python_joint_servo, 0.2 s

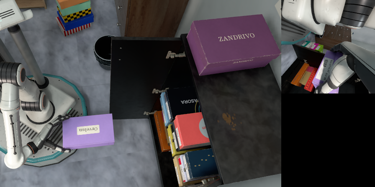R joints 60 -3 140 -93 -127 0, 325 -47 541, 72 53 -44, -59 81 0, 136, tips 22 -17 173, 30 154 173, 6 153 175, -17 159 166, -39 148 145. Torso joints 6. Base. Camera 711 -242 1983, -12 40 -91, 85 51 12
arm.servo_j([1.045, -0.046, 2.440, -1.628, -2.220, 0.004])
arm.gripper.move(0.136)
arm.move_thumb(0.022, -0.017, 0.173)
arm.move_index(0.030, 0.154, 0.173)
arm.move_middle(0.006, 0.153, 0.175)
arm.move_ring(-0.017, 0.159, 0.166)
arm.move_little(-0.039, 0.148, 0.145)
torso.move(0.006)
base.move(0.000, 0.000, 0.000)

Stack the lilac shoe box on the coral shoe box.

arm.servo_j([1.047, -0.045, 2.440, -1.626, -2.223, 0.002])
arm.gripper.move(0.134)
arm.move_thumb(0.016, 0.008, 0.175)
arm.move_index(0.028, 0.122, 0.180)
arm.move_middle(0.005, 0.143, 0.176)
arm.move_ring(-0.015, 0.148, 0.170)
arm.move_little(-0.038, 0.148, 0.145)
base.move(0.037, 0.000, -0.076)
